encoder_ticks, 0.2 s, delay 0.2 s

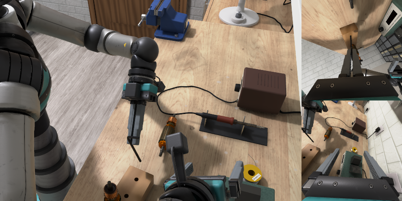R joints -34 60 72 97 112 -90 106, 304 -459 1112, 66 49 -57, 73 -58 36, 80. L joints 56 -2 -67 93 -90 72 112, 229 -254 1002, -45 -65 -61, 60 -72 34, 4. Torso joints 268. Camera 80 -678 1560, 30 66 -69, 91 -43 -1
1657,2729,2868,3148,3325,1024,3255,80,2684,2027,1286,3106,1019,2868,3327,4,268

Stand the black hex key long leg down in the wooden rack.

1657,2729,2868,3148,3325,1024,3255,80,2683,2001,1266,3122,954,2829,3587,0,268
